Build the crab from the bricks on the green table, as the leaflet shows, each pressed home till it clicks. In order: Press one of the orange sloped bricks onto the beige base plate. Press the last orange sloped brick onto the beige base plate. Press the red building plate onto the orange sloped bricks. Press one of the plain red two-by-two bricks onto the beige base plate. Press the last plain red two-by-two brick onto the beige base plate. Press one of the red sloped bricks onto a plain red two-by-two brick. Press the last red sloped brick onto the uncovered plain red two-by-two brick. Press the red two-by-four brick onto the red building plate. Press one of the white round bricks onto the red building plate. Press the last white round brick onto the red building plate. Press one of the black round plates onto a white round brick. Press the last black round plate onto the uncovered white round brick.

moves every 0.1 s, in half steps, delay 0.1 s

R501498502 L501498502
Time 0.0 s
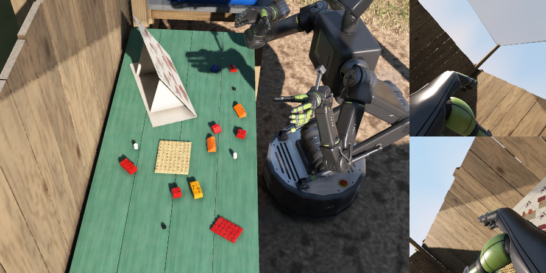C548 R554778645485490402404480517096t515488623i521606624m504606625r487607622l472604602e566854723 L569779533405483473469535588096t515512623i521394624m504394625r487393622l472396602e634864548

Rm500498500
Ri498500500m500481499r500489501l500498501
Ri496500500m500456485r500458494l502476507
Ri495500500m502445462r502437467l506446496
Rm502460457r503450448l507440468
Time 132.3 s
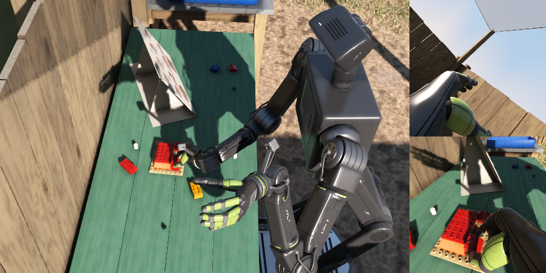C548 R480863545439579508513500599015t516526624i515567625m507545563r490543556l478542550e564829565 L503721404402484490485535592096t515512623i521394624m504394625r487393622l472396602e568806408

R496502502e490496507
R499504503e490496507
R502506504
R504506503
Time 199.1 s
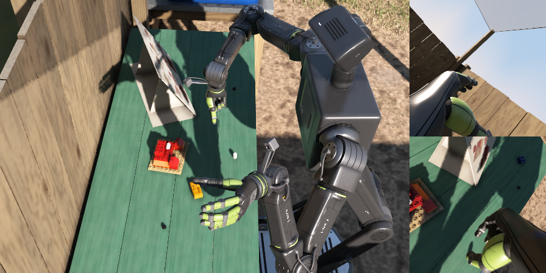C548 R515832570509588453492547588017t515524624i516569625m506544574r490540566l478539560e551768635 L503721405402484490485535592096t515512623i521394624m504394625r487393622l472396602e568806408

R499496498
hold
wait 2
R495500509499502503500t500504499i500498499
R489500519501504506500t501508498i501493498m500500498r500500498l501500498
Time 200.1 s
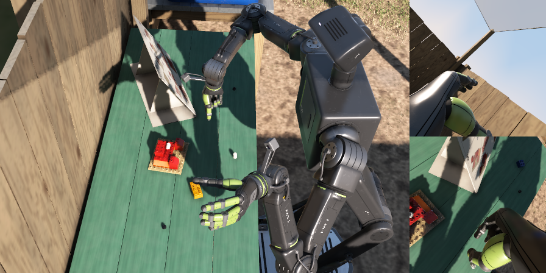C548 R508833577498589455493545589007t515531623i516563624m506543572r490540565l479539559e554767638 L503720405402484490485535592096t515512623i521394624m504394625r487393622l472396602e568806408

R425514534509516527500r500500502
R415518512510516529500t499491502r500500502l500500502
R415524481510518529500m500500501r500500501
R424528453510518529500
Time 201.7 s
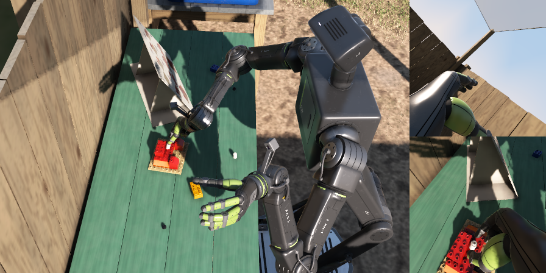C548 R474854563444580478503528596014t515526624i515567625m506543574r490540566l478539560e541797611 L503721404402484490485535592096t515512623i521394624m504394625r487393622l472396602e568806408

R497528504e517528494
R498524505498498501500t500502500i500499500e513522496
R499520503t500501500e511518495
R501518502e510518493
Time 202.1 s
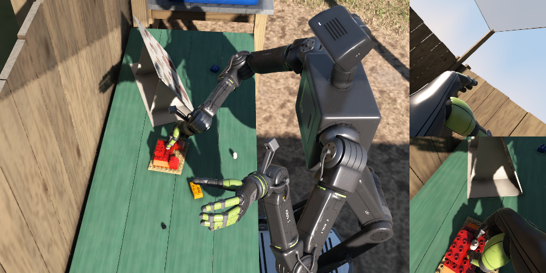C548 R473859563445580477502529596013t515527624i515567625m506543574r490540566l478539560e544802609 L503721405402484490485535592096t515512623i521394624m504394625r487393622l472396602e568806408

R501514502500500500500e510516493
R503510501e508514494
Re505508496
hold
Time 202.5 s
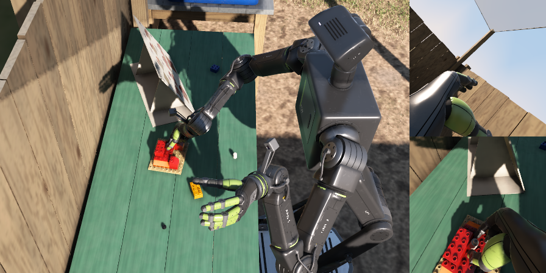C548 R473862563445580477502529596012t515527624i515566625m506543574r490540566l478539560e545805608 L503721404402484490485535592096t515512623i521394624m504394625r487393622l472396602e568806408

hold
Rt500504500i500495500
hold
Rt500504500i500495500
Rt500504500i500499500
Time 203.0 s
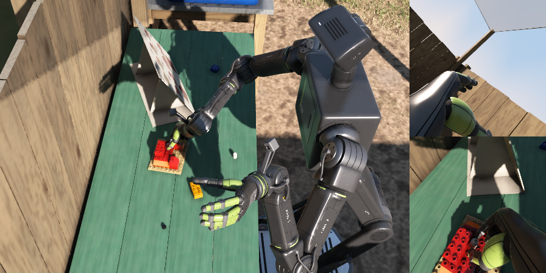C548 R473862563445580477502529596007t515531624i515563626m506543574r490540566l478539560e545805608 L502721405402484490485535592096t515512623i521394624m504394625r487393622l472396602e569806408

Rt500504500i500501500
Rt500504500
Rt500502499i500496499
Rt500506498i501490498m500500498r500500498l501500498
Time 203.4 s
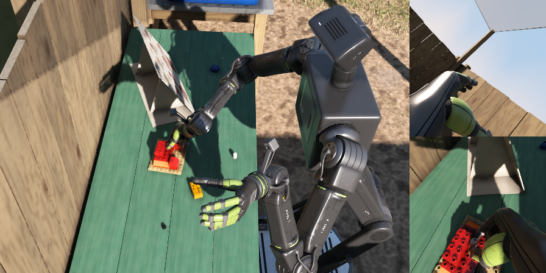C548 R473862563445580477502529596004t515534624i515563626m506543574r490540566l478539560e545805608 L503721404402484490485535592096t515512623i521394624m504394625r487393622l472396602e569806408

Rt501510496i502486496m500500497r500500497
Rt501511496m500500497r500500497l501500497
Rt501513496i502488496m500500497r500500497
Rm500500497r500500497l501500498
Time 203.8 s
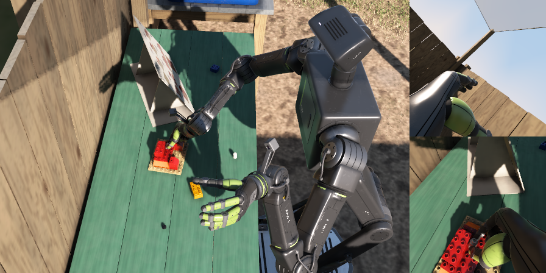C548 R473862563445580477502529596002t515534624i516559625m506544571r490540563l479539557e545805608 L503721405402484490485535592096t515512623i521394624m504394625r487393622l472396602e568806408

Rm500500497r500500497l500500498
Rm500500497r500500497l500500498
hold
Rm500500497r500501497l500501498
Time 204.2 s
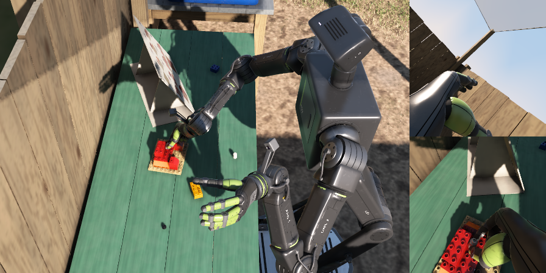C548 R473862563445580477502529596002t515534624i516559625m507544567r490540559l479540554e545805608 L503721404402484490485535592096t515512623i521394624m504394625r487393622l472396602e568806408

R504496503
R504492503m500500497l500501498e504506500
R503488505505498497500e505508497
R504486505511494495500m500501498r500501499l500501499e498506492
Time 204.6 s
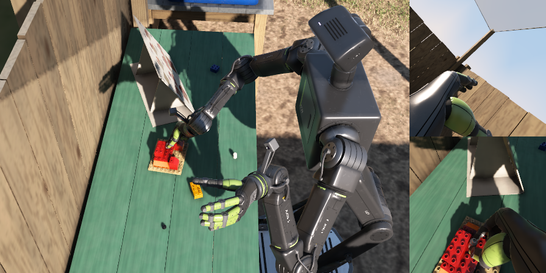C548 R473861564445581478501528596002t515534624i516560625m507544564r490541557l478541552e546806608 L502721405402484490485535592096t515512623i521394624m504394625r487393622l472396602e568806408

R507482501518492491500
R508482498528490489500
R509488496531488487500r499502499
R510496493531488485500
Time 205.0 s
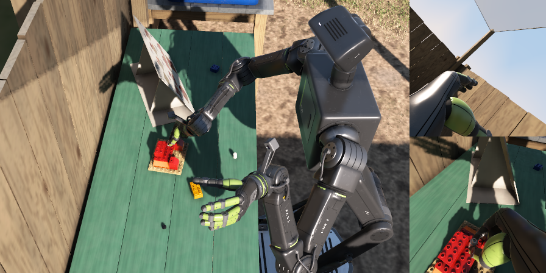C548 R475858564453588489496510599003t515534624i516560625m507545563r490542556l478542551e543805605 L503721405402484490485535592096t515512623i521394624m504394625r487393622l472396602e568806408

R509498496527490487500
R505500497522492491500
R504500500513496496500
hold
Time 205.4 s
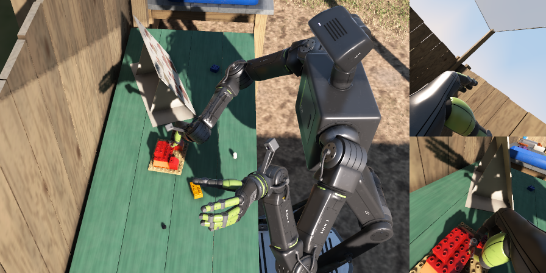C548 R477858563460592502490494599003t515534624i516560625m507545563r490543556l478542551e540805600 L502721404402484490485535592096t515512623i521394624m504394625r487393622l472396602e568806408

hold
R501498502500500500500
R503500501502500499500
R504502498510500502500
R503506496515500504500
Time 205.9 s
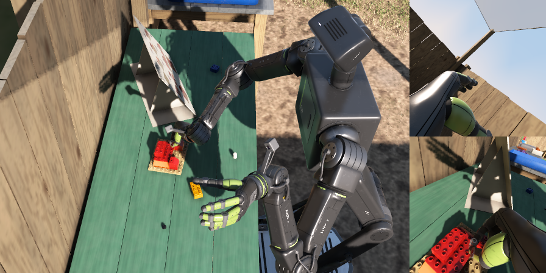C548 R477859563460592505490490599003t515534624i516560625m507545563r490543556l478542551e539805598 L503721405402484490485535592096t515512623i521394624m504394625r487393622l472396602e568806408

R502506499512500503500
R503506501
R502506504
R503506505
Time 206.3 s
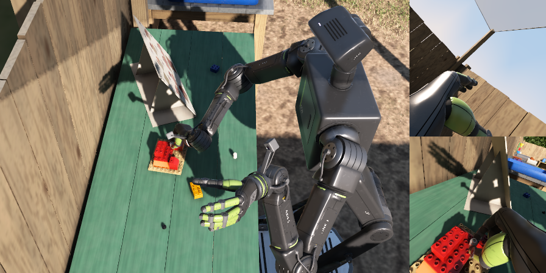C548 R477860563459591510490485598003t515534624i516560625m507545563r490543556l478542551e539806596 L502721404402484490485535592096t515512623i521394624m504394625r487393622l472396602e568806408

R503504505
R502502504
R502502504
hold
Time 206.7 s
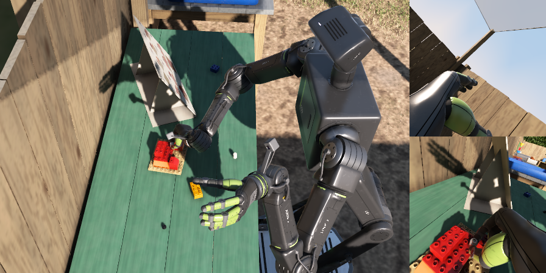C548 R477861564459591510490485598003t515534624i516559625m507545563r490543556l478542551e539806596 L503721404402484490485535592096t515512623i521394624m504394625r487393622l472396602e568806408

hold
Rt502513496i502487496
hold
hold
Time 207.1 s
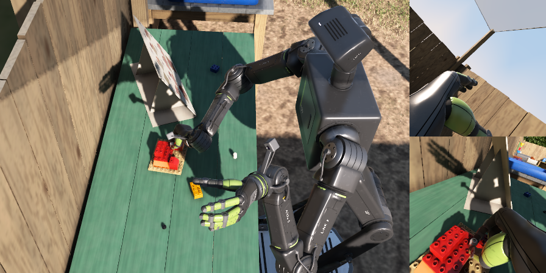C548 R477861564459591510490485598003t516534624i516559625m507545563r490543556l478542551e540806596 L503721404402484490485535592096t515512623i521394624m504394625r487393622l472396602e568806408

R501498502t502517495i503484494
R501496502t502517494i503483493
R499496503t502518494i503482493
hold
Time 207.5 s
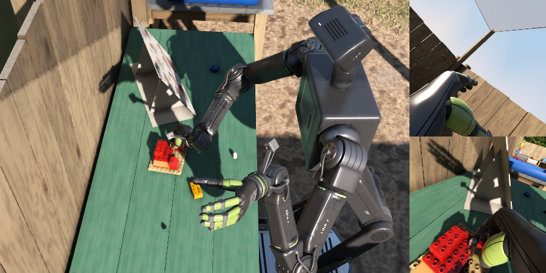C548 R477861564459591510490485598002t516535624i516559625m507545563r490543556l478542551e539806596 L502721404402484490485535592096t515512623i521394624m504394625r487393622l472396602e568806408

R502498504
R502500504
R501502502
hold
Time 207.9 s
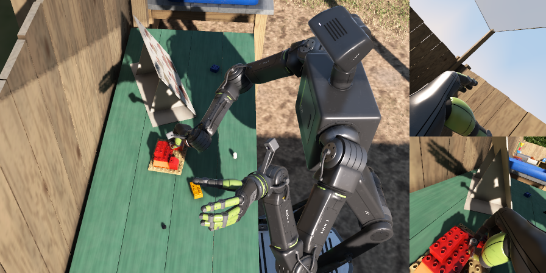C548 R477861564459591510490485598002t516535624i516559625m507545563r490543556l478542551e539806596 L503721404402484490485535592096t515512623i521394624m504394625r487393622l472396602e568806408

R502500499e497494499
R504500500
hold
R504502503
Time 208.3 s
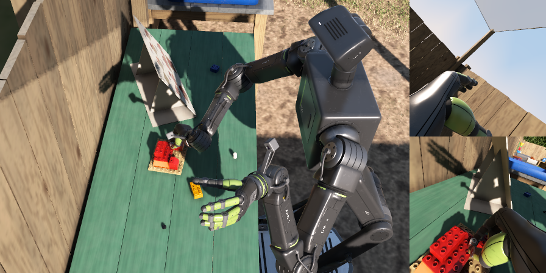C548 R477861564459591510490485598002t516535624i516559625m507545563r490543556l478542551e539805596 L502721404402484490485535592096t515512623i521394624m504394625r487393622l472396602e569806408

hold
R501502502
R501504502
R502504499
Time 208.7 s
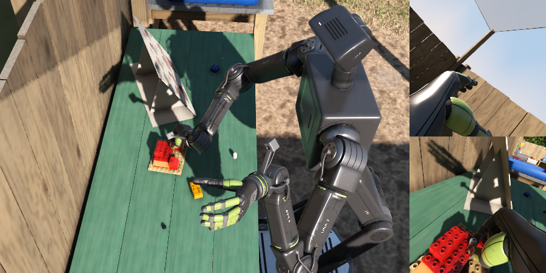C548 R477861564459591510490485598002t517535624i516559625m507545563r490543556l478542551e539805596 L503721404402484490485535592096t515512623i521394624m504394625r487393622l472396602e569806408

R503506501
hold
hold
Rt499517493l500500499
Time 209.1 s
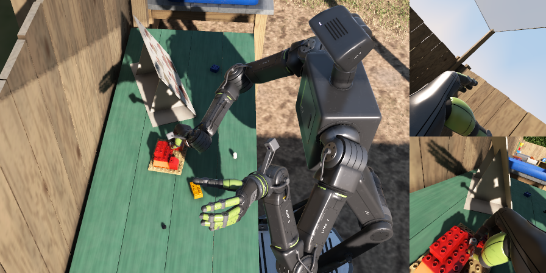C548 R477862564459590510491485598002t517535624i516559625m507545563r490543556l478542551e539806596 L503721404402484490485535592096t515512623i521394624m504394625r487393622l472396602e568806408

hold
R503506501
hold
hold
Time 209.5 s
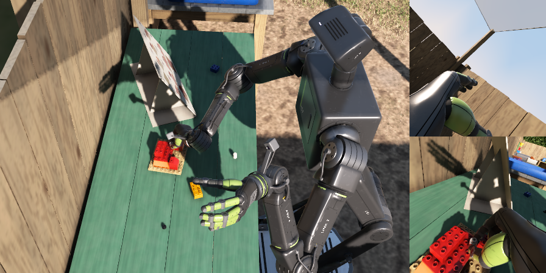C548 R477862564459590510491485598002t516535623i516559625m507545563r490543556l478542551e539806596 L503721404402484490485535592096t515512623i521394624m504394625r487393622l472396602e568806408

R503502501
R503500501
R501498502
R503496501
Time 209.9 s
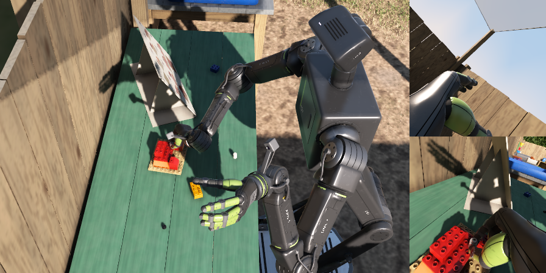C548 R477861564459591510490485598002t516535623i516559625m507545563r490543556l478542551e539806596 L502721404402484490485535592096t515512623i521394624m504394625r487393622l472396602e568806408

R503496501
hold
R503498501
R503500501
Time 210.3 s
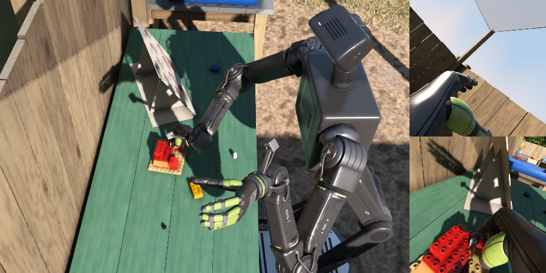C548 R477861564459591510490485598002t515535623i516559625m507545563r490543556l478542551e539806596 L503721404402484490485535592096t515512623i521394624m504394625r487393622l472396602e569806408

R503502501
hold
R502502504
R504504503
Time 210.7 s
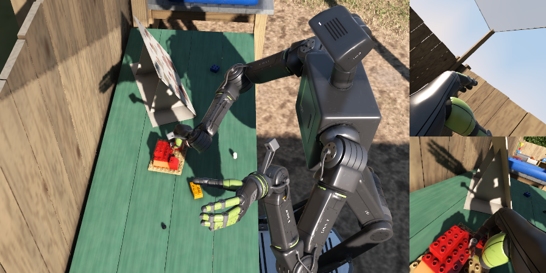C548 R477861564459591510490485598002t515535623i516559625m507545563r490543556l478542551e539806596 L503721404402484490485535592096t515512623i521394624m504394625r487393622l472396602e569806408

R503506501t502517495
hold
R503506501
R503508501
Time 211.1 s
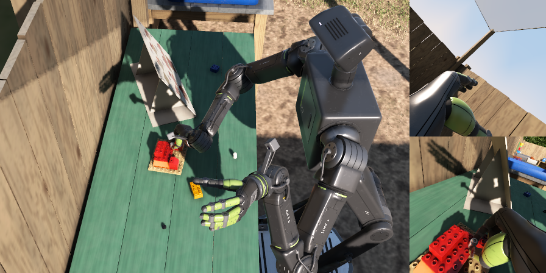C548 R477862564459591510490485598002t515535624i516559625m507545563r490543556l478542551e540806596 L503721404402484490484535592096t515512623i521394624m504394625r487393622l472396602e568806408

R501506502
R499502503
R501502502
hold
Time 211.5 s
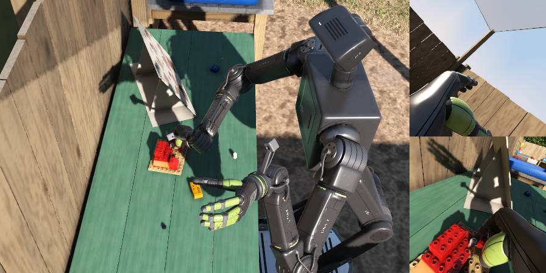C548 R477862564459591510490485598002t515535624i516559625m507545563r490543556l478542551e540806596 L503721404402484490485535592096t515512623i521394624m504394625r487393622l472396602e568806408

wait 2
R501504502
hold
R501506502
R501508502
R501510502
R502510504
R502512504
hold
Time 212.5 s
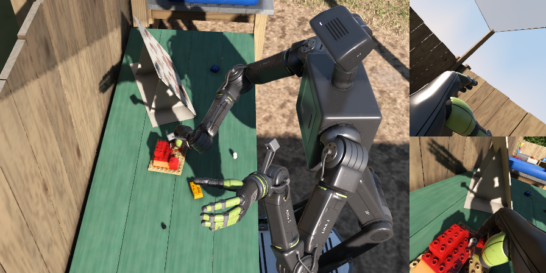C548 R477862564458590510490485598002t515535624i516559625m507545563r490543556l478542551e540806596 L503721404402484490484535592096t515512623i521394624m504394625r487393622l472396602e568806408

hold
hold
R502508504496500497500
R503508505492500497500
R503508505489500496500
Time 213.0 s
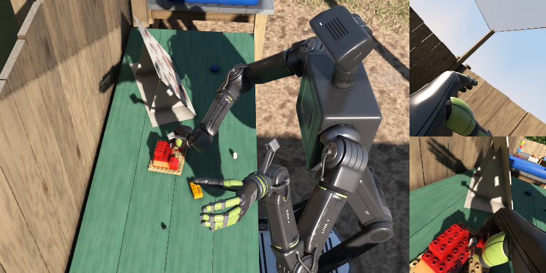C548 R477863564459591507490488599002t515535624i516559625m507545563r490543556l478542551e540806597 L503721404402484490485535592096t515512623i521394624m504394625r487393622l472396602e568806408

R503510505489500496500
R500510504493500495500
R500510504498500492500
R503510501504500500500
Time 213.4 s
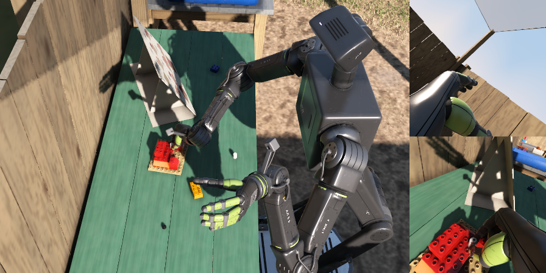C548 R477863564462592502490493599002t516535624i516559625m507545563r490543556l478542551e541806599 L503720404402483490484535592096t515512623i521394624m504394625r487393622l472396602e568806408

R504512500510500511500
R504512500505500506500
R501510502500500496500e494496496
hold
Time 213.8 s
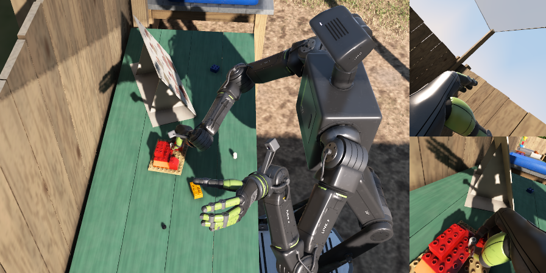C548 R477863564459591505490490599001t516536624i516559625m507545563r490543556l478542551e540806598 L503721404402483490484535592096t515512623i521394624m504394625r487393622l472396602e568806408

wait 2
R502506504
R500500504t500512496i502486495
R500498504t500504499i501495499
R500496504t500499500i500501500
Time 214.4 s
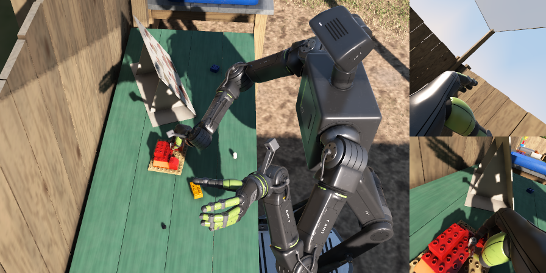C548 R477863564460592505490490599002t516535624i516559625m507545563r490543556l478542551e540806598 L502721404402484490485535592096t515512623i521394624m504394625r487393622l472396602e568806408

Rt500497500i499503500
R501494502t500496500i499505500
R501486502t500494500i500506500m500498503r500498504l501499504
R501474502t500494500i500505500m500497504r500499504l500499503
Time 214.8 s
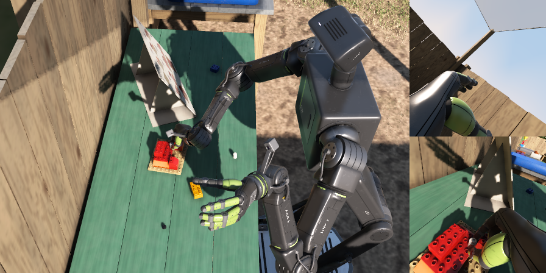C548 R477862564460592505490490599008t516531624i515564626m507545563r490543556l478542551e540805598 L502721404402484490485535592096t515512623i521394624m504394625r487393622l472396602e568806408

R504458505t499494500i500505500m500500505r501497504l501498506
R506448508499496498500m500500504r500499505l500499503
R519450520499486498500m500501506r500499505l500500503
R530458534498474501500r500500504l501500502
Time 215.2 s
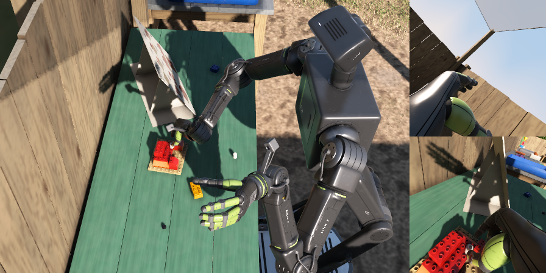C548 R478853565461592504487490599016t515525624i515569626m507543569r490540562l478539556e540802604 L502721404402484490485535592096t515512623i521394624m504394625r487393622l472396602e568806408

R536472538498468501500m499501503l501500502e530468581
R534482534497464499500m499500502r500500502
R532488529499462498500r500500501l500500501
R535492525499462498500
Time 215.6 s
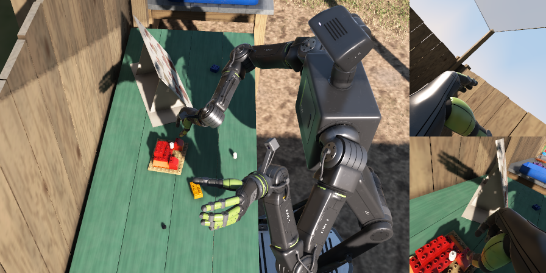C548 R485847572461592493463491593017t515524624i515570626m506543573r490540566l479540559e548795621 L503720405402484490485535592096t515512623i521394624m504394625r487393622l472396602e568806408

R536494525497464499500
R536494525497464499500
R537496522499464498500
R538496519499462498500
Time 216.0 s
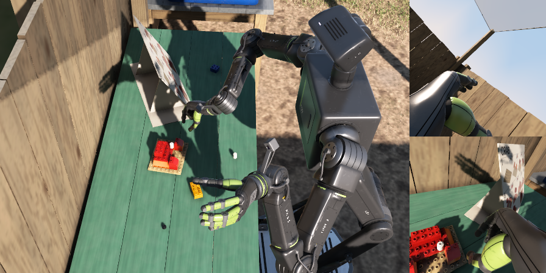C548 R492846577465592482439492579017t515524624i515570626m506543574r490540566l478539559e559788634 L503721405402484490485535592096t515512623i521394624m504394625r487393622l472396602e568806408

R539498517497462499500
R538498515497464499500
R539498512499464498500
R540500509499462498500
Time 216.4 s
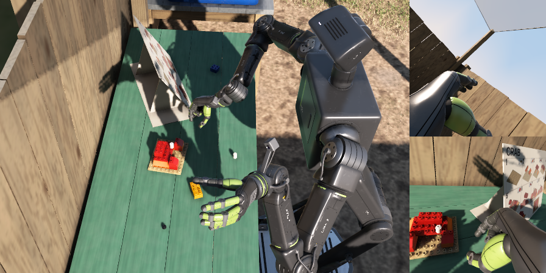C548 R501846580472592473420493559017t515524624i515570626m506543574r490540566l478539559e571780643 L503720405402484490485535592096t515512623i521394624m504394625r487393622l472396602e568806408

R541502507499462498500
R541502502497464499500
R540502500497464499500
R540504496499462498500
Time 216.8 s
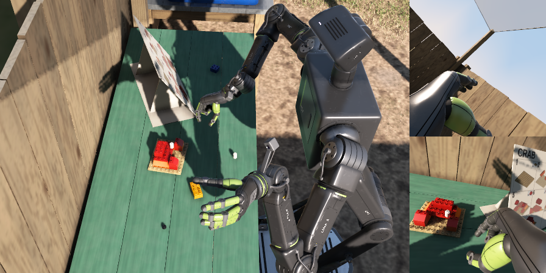C548 R510847581482592466407495535017t515524624i515570626m506543574r490540566l478539559e581772648 L503720405402484490485535592096t515512623i521394624m504394625r487393622l472396602e568806408

R539504494499462498500
R538504491499464498500
R537506489500464500500
R538508486499464498500
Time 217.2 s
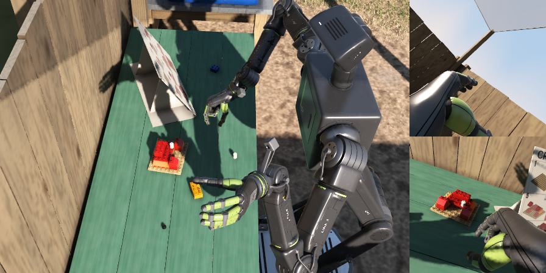C548 R518848579493592462400496508017t515524624i515570626m506543574r490540566l478539559e586768650 L503720405402484490485535592096t515512623i521394624m504394625r487393622l472396602e568806408

R536508483501462497500
R533506482501462497500
R532508480499464498500
R532508478500464500500
